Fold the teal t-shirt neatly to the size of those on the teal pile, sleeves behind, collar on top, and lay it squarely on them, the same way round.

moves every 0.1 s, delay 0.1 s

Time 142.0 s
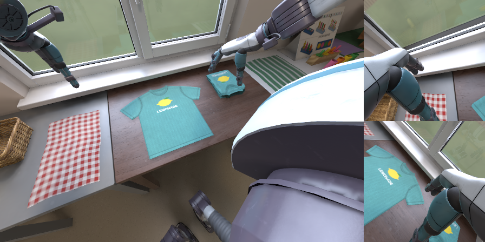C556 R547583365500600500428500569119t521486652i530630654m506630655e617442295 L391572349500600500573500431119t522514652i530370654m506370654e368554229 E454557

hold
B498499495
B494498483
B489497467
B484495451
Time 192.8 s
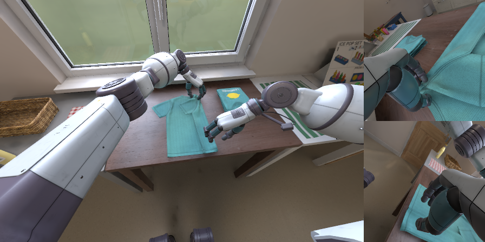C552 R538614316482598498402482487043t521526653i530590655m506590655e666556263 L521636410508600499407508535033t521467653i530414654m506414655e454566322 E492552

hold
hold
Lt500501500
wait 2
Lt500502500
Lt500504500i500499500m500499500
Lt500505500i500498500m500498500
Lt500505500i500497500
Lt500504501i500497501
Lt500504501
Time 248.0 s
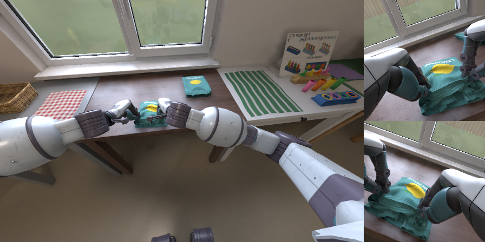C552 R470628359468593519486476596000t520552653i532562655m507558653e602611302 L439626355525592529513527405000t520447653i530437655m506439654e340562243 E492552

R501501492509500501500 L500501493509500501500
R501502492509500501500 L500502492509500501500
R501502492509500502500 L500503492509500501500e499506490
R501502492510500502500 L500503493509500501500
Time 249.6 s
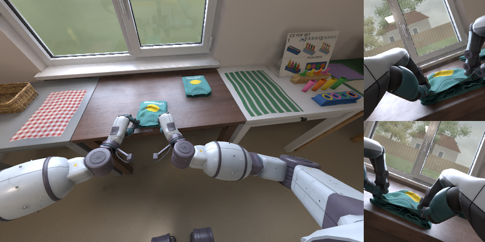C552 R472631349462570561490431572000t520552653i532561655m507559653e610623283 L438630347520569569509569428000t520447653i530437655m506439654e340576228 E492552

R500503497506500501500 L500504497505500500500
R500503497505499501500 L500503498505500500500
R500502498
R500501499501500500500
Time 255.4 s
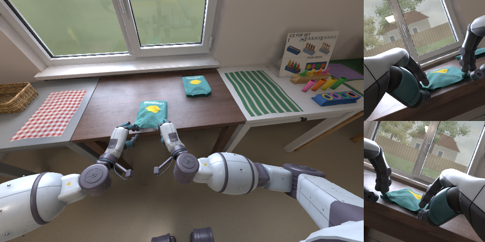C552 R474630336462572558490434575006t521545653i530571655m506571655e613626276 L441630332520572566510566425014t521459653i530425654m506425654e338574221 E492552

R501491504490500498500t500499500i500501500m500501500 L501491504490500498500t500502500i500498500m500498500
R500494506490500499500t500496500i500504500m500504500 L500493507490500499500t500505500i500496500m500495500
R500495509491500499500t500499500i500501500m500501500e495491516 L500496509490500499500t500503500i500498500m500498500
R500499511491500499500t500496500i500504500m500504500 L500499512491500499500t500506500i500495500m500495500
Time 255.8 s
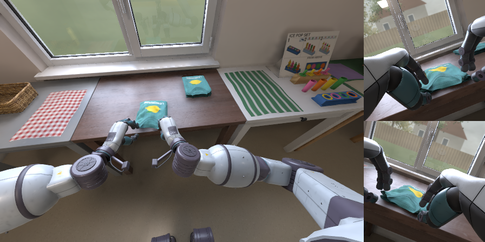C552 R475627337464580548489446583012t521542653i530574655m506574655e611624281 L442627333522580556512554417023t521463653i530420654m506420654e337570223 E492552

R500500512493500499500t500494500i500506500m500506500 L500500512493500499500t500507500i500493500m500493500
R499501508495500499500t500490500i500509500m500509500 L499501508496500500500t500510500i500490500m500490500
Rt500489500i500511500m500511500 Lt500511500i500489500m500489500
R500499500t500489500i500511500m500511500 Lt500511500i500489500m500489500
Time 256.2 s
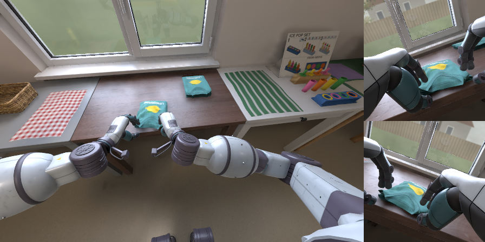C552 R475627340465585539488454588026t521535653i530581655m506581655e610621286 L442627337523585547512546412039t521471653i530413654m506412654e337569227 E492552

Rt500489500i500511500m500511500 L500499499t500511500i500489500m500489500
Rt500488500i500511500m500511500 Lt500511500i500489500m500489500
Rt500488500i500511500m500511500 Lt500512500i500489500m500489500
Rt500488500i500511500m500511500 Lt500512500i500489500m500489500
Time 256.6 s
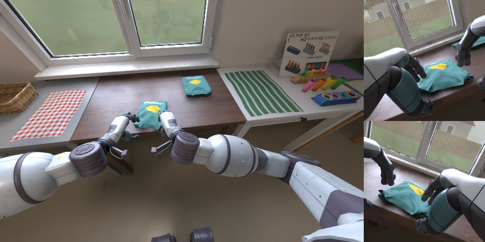C552 R475627340465585539488455588053t521522653i530595655m506595655e610621286 L442627337522585547512546412066t521485653i530398654m505398654e337569227 E492552

Rt500489500i500511500m500511500 Lt500512500i500489500m500489500
Rt500489500i500511500m500511500 Lt500510500i500491500m500491500
Rt501489500i500511500m500511500
Rt501491500i500509500m500509500
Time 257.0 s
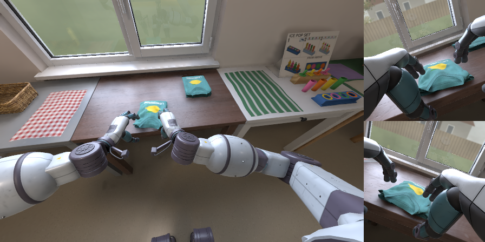C552 R475627340465585539488455588082t521507654i530609655m506609655e610621286 L442627337522585547512546412095t521499653i530385654m505385654e337569227 E492552

hold
R500500501i500501500m500501500 L500500501i500499500m500499500
R499501503t500498500i500502500m500502500 L500501505t501501500m500498500
R499503507t500497500i500503500m500503500 L501501509499500499500t501500500m500499500
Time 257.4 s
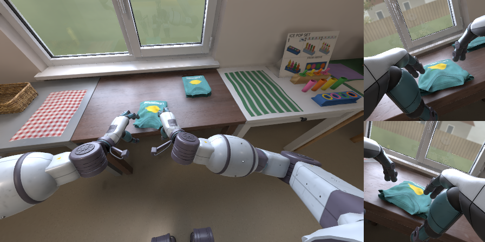C552 R475627341465585539488455588099t522498654i530618655m506618655e610621286 L442627337522585547512546412100t521502653i530382654m505382654e337569227 E492552

R498505509 L501503512t500502500i500498500m500498500e502500510
R498506510499500500500 L500504513499501500500t500500501i500499500m500499500
R498508509 L500506512t500502500i500498500m500498500
R499509507499500500500 L500507510499500500500t500501500
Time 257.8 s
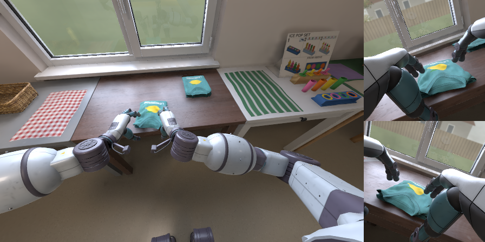C552 R474629344465586538488455589105t522495653i530621655m505620655e609621287 L442628341523586546512544411103t521504653i530381654m505380654e338569231 E492552

R499511505499500500500e500499501 L500509508
R499511505 L500511506499500500500
R499512504499500500500 L500513505
R499512502 L500513504499500500500
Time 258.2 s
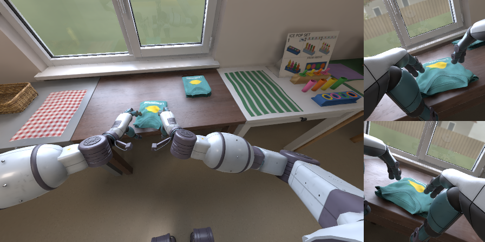C552 R473633346465586537488456589105t522495653i530621655m505620655e609621287 L442632345523586545512543411105t521505653i530379654m505379654e339571233 E492552

R500511501 L500513502
R500509501 L500511501
R500506501 L500507500
hold
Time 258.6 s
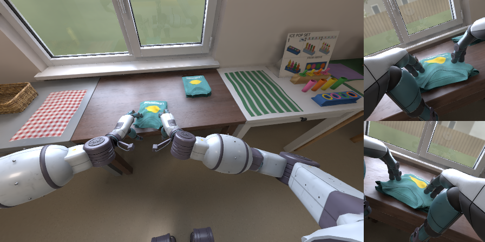C552 R473638347466586537488457590105t522495653i530621655m505620655e609622285 L442637346523587544512542410105t521505653i530379654m505379654e340574234 E492552

hold
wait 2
R500501500 L500501500
L500502500
R500502500
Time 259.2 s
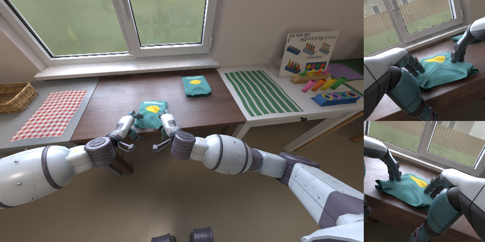C552 R473639347466586537488457589105t522495653i530621655m505620655e609622285 L442638346523587544512542410105t521505653i530379654m505379654e340574234 E492552

L501502500
R499502500
L501502500
R499502499 L500502500
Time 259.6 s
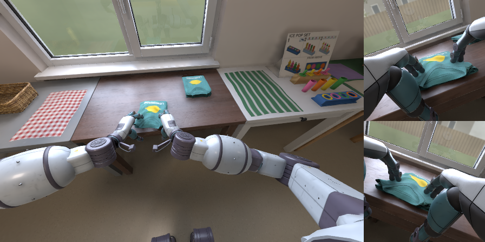C552 R473639347466586537488457589105t522495653i530621655m505620655e609623285 L442639346523587544512542410105t521505653i530379654m505379654e340575234 E492552

L500502500
L500502500
R500501500
R500502500 L501502500
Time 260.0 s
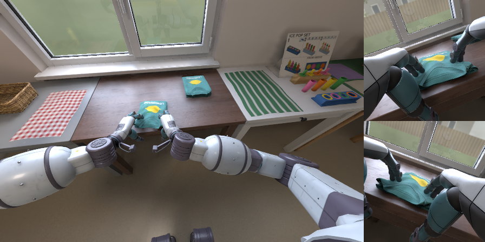C552 R473639347466586537488457589105t522495653i530621655m505621655e609623285 L442639346523587544512543410105t521505653i530379654m505379654e341575234 E492552

R500502500 L501502500
R499502500 L501502500
hold
L500501500
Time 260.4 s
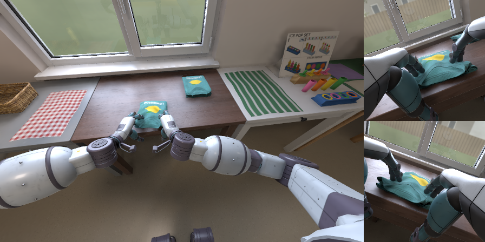C552 R473640347466586537488457589105t522495653i530621655m505621655e609623284 L443640346523587544512543410105t521505653i530379654m505379654e341576234 E492552

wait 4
R500501500 L500501500
hold
R500501500 L501502500
R500501500 L501502500
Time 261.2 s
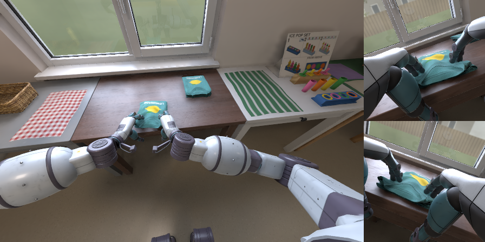C552 R473641347466586537488457589105t522495653i530621655m505621655e609623284 L443640346523587544512542410105t521505653i530379654m505379654e341576234 E492552

Lm501500500
R499502500 L500501500
Rm501501500 L500501500
hold
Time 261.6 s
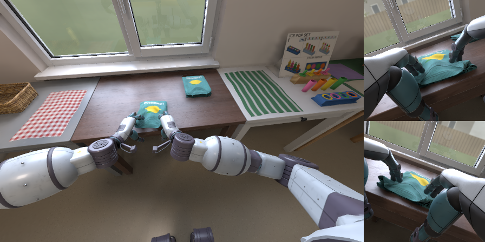C552 R472641347466586537488457589105t522495653i530621655m505621655e608624284 L443641346523587544512543410106t521505653i530379654m506379654e341576234 E492552

R500501500 L500501501
hold
L500501500
Rm500499500
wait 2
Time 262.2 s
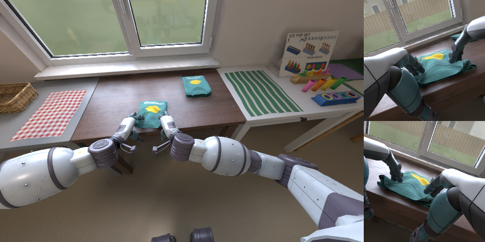C552 R472641347466586537488457589106t522495653i530621655m506621654e608624284 L443641346523587544512543410106t521505653i530379654m506378654e341577234 E492552

Rm499499500
hold
R500501500 L501501500m499501500
hold
R500502500 Lm499501501
L500501500m500502501
R499501500 L500502500
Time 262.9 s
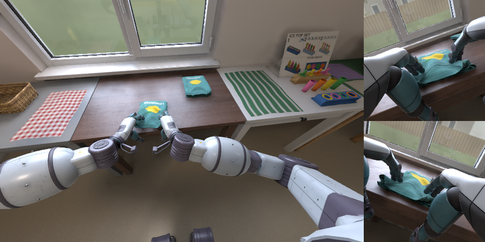C552 R472642347466586537488457589106t522495653i530621655m506622654e608624284 L443641346523587544512543410106t521505653i530379654m505378655e341577234 E492552

R499501500499500500500m500498500
hold
R500501500
R500501498 L501501498
R500501496i499500500 L501502496
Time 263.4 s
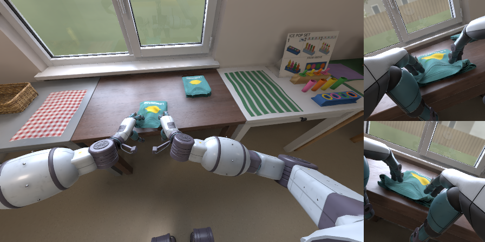C552 R472642347466586537488457590106t522495653i530621655m505621654e608624284 L443642346523586545512543411106t521505653i530379654m505378655e341577234 E492552

R500501495 L501502494m500503500
R501501495 L501501493
R501501494 L501501493
R501501493 L501502492
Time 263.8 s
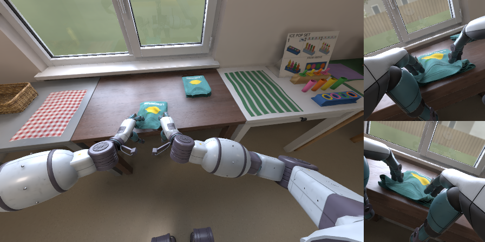C552 R472642345465586537488457589106t522495653i529621655m506622654e608624283 L443642344523586545512543411106t521505653i530379654m506378655e341577233 E492552

R500502493 L501502491
R501502493m501497501 L501501491
R501501492 L501501491m501504500
R501501492 L501502491
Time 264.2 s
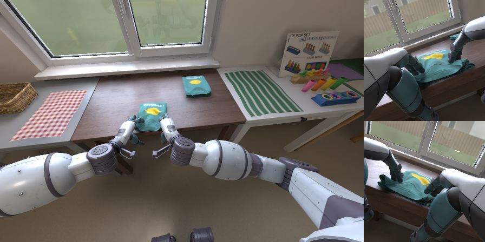C552 R473642342465586537488457589106t522495653i529621655m506622654e609625281 L444642340523586545512543411106t521505653i530379654m506378655e341577231 E492552

R501501492m500496500 L501502491
R501501492i501500500 L501501490m500504500
R501501492 L502501490m499504500
R501502492 L502502491499500499500
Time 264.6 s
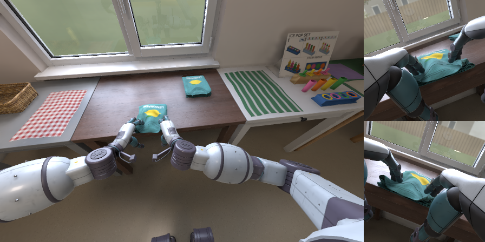C552 R473642339465586537488457589106t522495653i530621655m506621654e610626279 L444642337523586545512543411106t521505653i530379654m507379654e340577229 E492552

R501502492m499497500 L501502491
R501501493 L501501491
R501501493m499496500 L502501491
R500501493i499499500 L502502491
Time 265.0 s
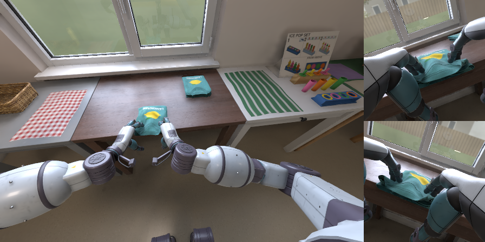C552 R474642336465586537488457589106t522495653i530621655m506622654e610627277 L445642333524586545512543411106t521505653i530379654m506379654e340577227 E492552

R500501494 L501502492
R501501494 L500501492
R501502494 L500502493
R501501495 L501502494
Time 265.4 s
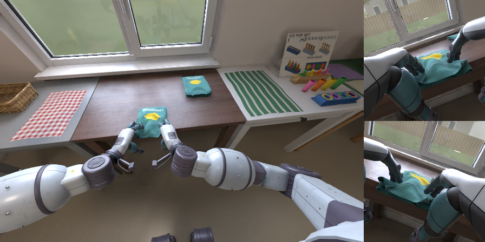C552 R474642333465586537488457589105t522495653i530620655m506621654e610628276 L445642330524586545512543411106t521505653i530379654m506379654e339576225 E492552

R500501496m500496501 L501502495
R500501497 L500501496m499504501
hold
hold
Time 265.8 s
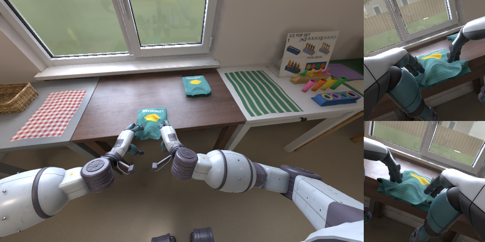C552 R474642331465586537488457589105t522495653i530621655m506621654e610628275 L446642327524586545512543411106t521505653i530379654m506379654e339576224 E492552

L500502500
hold
hold
hold
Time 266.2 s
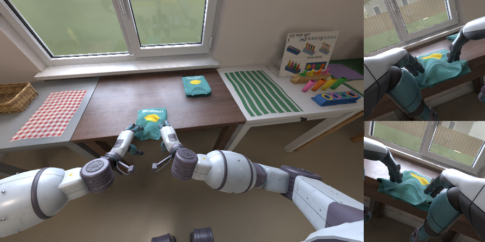C552 R474642331465586537488457589105t522495653i530621655m506621655e610628275 L446642327524586545512543411106t521505653i530379654m506379655e339576224 E492552

Ri501500500
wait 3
Ri499500500
hold
hold
Lm500505500
R500501501500500500500 L500501500500500500500
R501499500501500500500 L500500499501500500500
R501498500503500500500m500498500 L499498499503500500500
R501496499504500501500 L499497499504499500500
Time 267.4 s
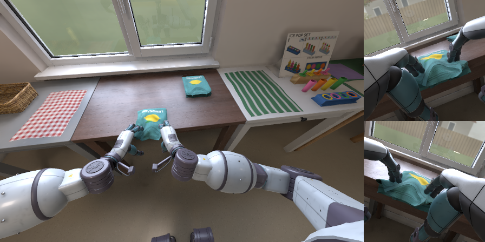C552 R474641331465586538488456589105t522495653i529621655m506620655e611628274 L446641327523586546512544411105t521505653i530379654m506381654e339576223 E492552

R501496499505500501500 L499496498505499501500
R501496499506500501500m500501500 L499496498506500501500m500499500
R501497500507500501500t500501500i500499500 L498497499507500501500t500499500i500501500m500497500
R501498500508500501500e504500495 L499498499508500501500
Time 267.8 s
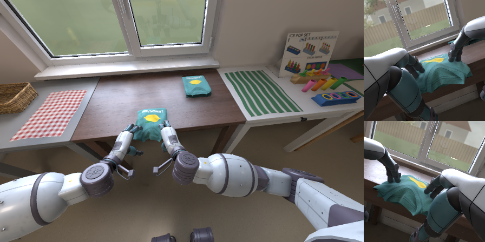C552 R475640331464582545488449585104t522495653i529621655m506619655e612629272 L445640327522582553511551415104t521505653i530379654m506383655e339577222 E492552

R501499500508500501500t500499500 L500499500509500501500
R501500500509500501500t500503501i500498501m500498500 L500501500509500501500
R501502501510500502500t499500500i500499500m500499500 L500502501510500501500t500499500i500501500m500501500
R501503503511500502500t500502500i500498500 L500503502511500501500
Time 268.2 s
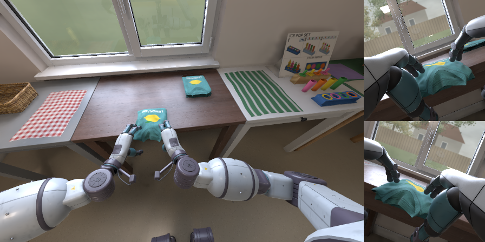C552 R475639331463576554489439578102t522497654i529619655m506619655e613629270 L445639327521575562511562422103t521504653i530380654m506380655e340580219 E492552

R500503505512500502500t500508501i500495501m500498500e502502493 L499503504512500501500t500498500i500502500m500501500e505512501
R499504505512500502500t500500499i501500500m500499500e501502495 L499504505512499502500t500499500i500501500m500501500e505512502
R499505505512500501500t500498500i500501500 L499504506511500502500t500499500i500502500
R498504506511500501500t500503500i500497500m500498500 L500504506511500501500t500499500m500502500
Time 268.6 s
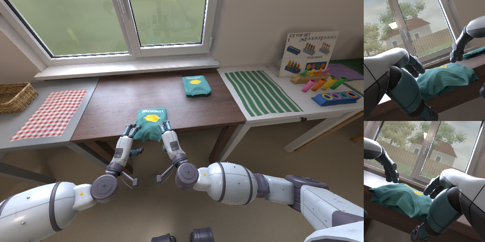C552 R475640333461564566491426567097t522500654i530616655m506618655e614630266 L444640329519564574509574433100t522502653i530382654m506381655e342584219 E492552

R499504507510500501500t500499500i500502500m500499500 L499504507510500501500t500497500i500503500m500503500
R499504508509500502500t500502499i500498499m500498499 L499504507509500501500i500503501m500501500
R499504508508500502500t500501499i500499499m500496500 L499504508508500501500t500490501i500508501m500503500
R499504509507500501500 L499504508508500501500t500498500i500503500
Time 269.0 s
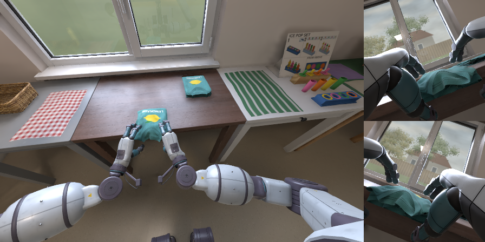C552 R475641337460554574492417556095t522500654i530616655m506616654e614632264 L444641332518554582508583444094t522499653i530385655m506384655e344589220 E492552

R499503508507500501500t500504500i500496500m500496500 L499503508507500501500t500498500i500502500m500505500
R499502508506500501500t500508501i500494501 L499502508506500501500t500496500i500501500m500502500
R499502507505500501500t500501500i500499500m500499500e498499505 L499502507505500501500t500501500i500500499
R499500506505500501500t500499500i501500500 L500501506505500500500t500499500i500501500m500502500
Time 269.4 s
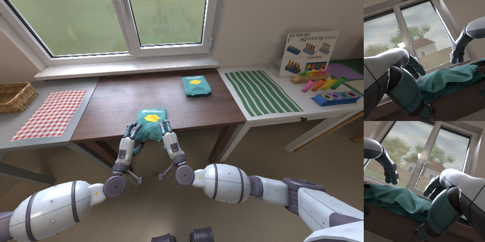C552 R474642340460546579493412548085t522506654i530610655m506611654e612632264 L443641336518546587506588452085t522494654i530389655m506388655e346593221 E492552

R499500506504500500500t500505500i500496500m500497500 L499501506504500500500t500495500i500503500m500503500
R499499505503500500500t500499500i500499500m500499500 L499500505503500500500t500501500i500502500m500501500
R500499505503500500500t500502500i500498500m500498500 L499499505503499501500t500499500m500503500
R500500504t500504500i500497500m500498500 L500499504t500497500i500503500
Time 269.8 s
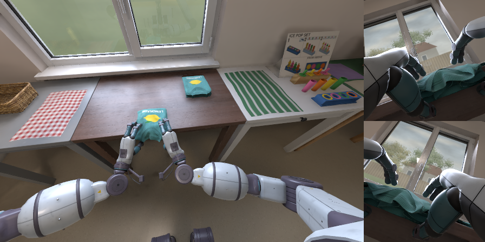C552 R474641342459542581494410543082t522507654i530609655m506610654e611632266 L443641338518541589506590457082t522493654i530392655m506390655e348595223 E492552

R500500503502500500500t500499500i500500499m500499500 L500499503502500500500t500501500i500499500m500501500
Rt500500499i500499500m500499500 Lt500501500i500501500m500501500
Rt500499500i500501500 Lt500501500i500499500
hold
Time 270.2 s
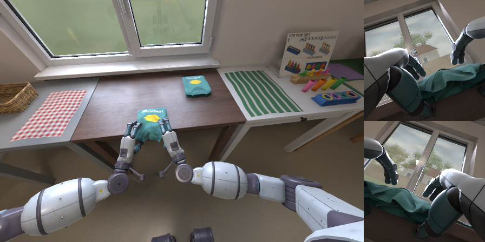C552 R474641343459540582494409541080t522508653i530608655m506608654e611632267 L443641339517539590506591459080t522492654i530392655m506392655e348596223 E492552

hold
R500500501 L500501501
R500501503500500501500 L499501503
R499502505 L499502505
R499502506 L499502506500500501500e500499506
R499502506 L499502506
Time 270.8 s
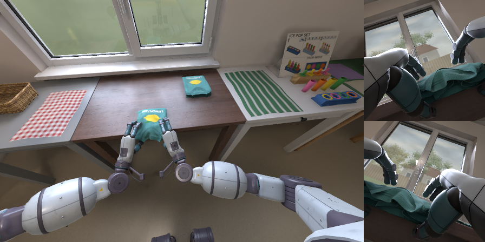C552 R473641344459539582495409541080t522508654i530608655m506608654e611632267 L443641340517539590506591459080t522492654i530392655m506392655e349597224 E492552

R499501506 L499500506
R499499506 L499499506
R499498505 L499498506
R499497504 L500497504
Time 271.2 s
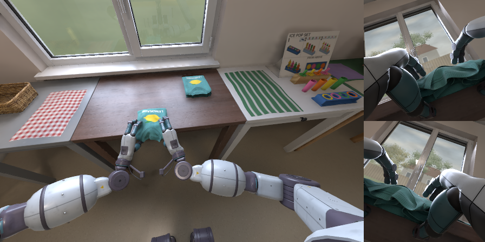C552 R473642347459539582495409541080t522508654i530608655m506608654e610632268 L442642343517539590505591459080t522492654i530392655m506392655e349596226 E492552

R500496502 L500496502
R500495499 L500496499
R501496496 L500497496
R501497495 L501498494
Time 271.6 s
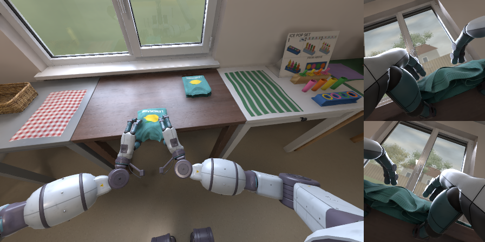C552 R473640348459539582495409541080t522508654i530608655m506608654e610632268 L442640344517539590505591459080t522492654i530392655m506392655e348596226 E492552

R501498495e502498500 L501498494
R500498495e502498501 L501497495
R501497495 L501497495
R501497495 L501497496
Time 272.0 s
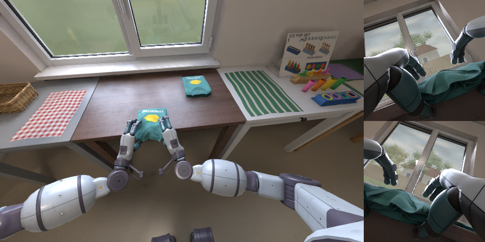C552 R473639346459539582495409541081t522507654i530608655m506608654e611632268 L443639342517539590505591459080t522492654i530392655m506392655e348595225 E492552

R501495496 L500495497
R500495497 L500494497
R500495498 L500494497
R500495499 L500494499
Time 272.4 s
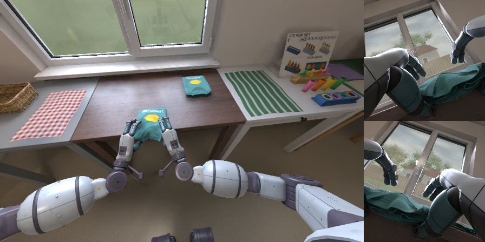C552 R473637344459539582495409541080t522508654i530608655m506608654e611632268 L443637340517539590505591459080t522492654i530392655m506392655e347594224 E492552

R500494499 L500494500
R500493499 L500494499
R500494499 L500494499
R501494499 L500494499
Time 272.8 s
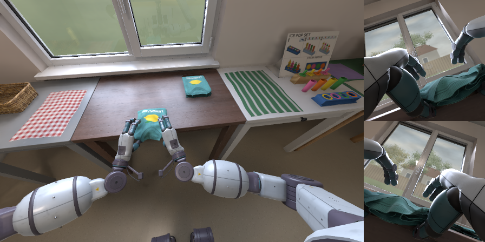C552 R473635344459539582495409541080t522508654i530608655m506608654e611631268 L443635339517539590505591459080t522492654i530392655m506392655e346593223 E492552

R501494499 L501494499
R500494498 L501494499
R500494498 L500494499
R500494499 L500494499
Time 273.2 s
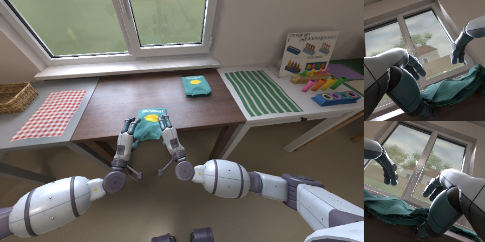C552 R474633343459539582495409541080t522508654i530608655m506608654e612631268 L443633339517539590505591459080t522492654i530392655m506392655e346592223 E492552

R500496500 L500495499
R500498500 L500498499
hold
hold
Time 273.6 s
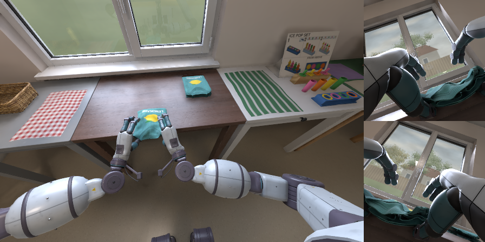C552 R474631343459539582495409541080t522508654i530608655m506608654e612631268 L443631339517539590505591459080t522492654i530392655m506392655e345591222 E492552

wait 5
Rt500501500i500497500m500497500 Li500503500m500503500
Rt500503500i500495500m500495500 Lt500497500i500505500m500505500
Ri500495500m500495500 Li500505500m500505500
Rt500503500i500495500m500495500 Li500505500m500505500
Rt500503500i500495500m500495500 Lt500497500i500505500m500505500
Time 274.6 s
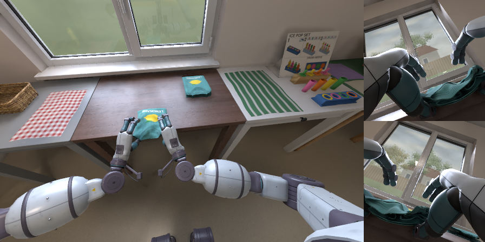C552 R474631343459539582495409541074t522509654i530604655m506604654e612631268 L443631339517539590505591459074t522491654i530396655m506396655e345591222 E492552

Rt500503500i500495500m500495500 Lt500497500i500505500m500505500
Rt500503500i500495500m500495500 Lt500497500i500505500m500505500
Rt500504500i500495500m500495500 Lt500497500i500505500m500505500
Ri500495500m500495500 Lt500496500i500505500m500505500
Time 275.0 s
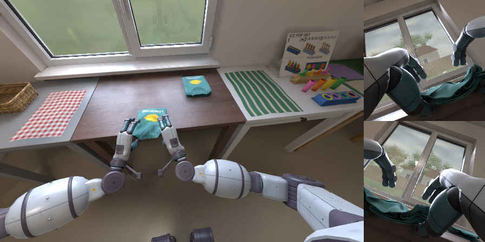C552 R474631343459539582495409541065t522513654i530598655m506598654e612631268 L443631339517539590505591459065t522488654i530402655m506402655e345591222 E492552

Rt500504500i500495500m500495500 Lt500496500i500505500m500505500
Rt500504500i500495500m500495500 Lt500496500i500505500m500505500
Rt500505500i500495500m500495500 Lt500495500i500505500m500505500
Rt500505500i500495500m500495500 Lt500495500i500505500m500505500
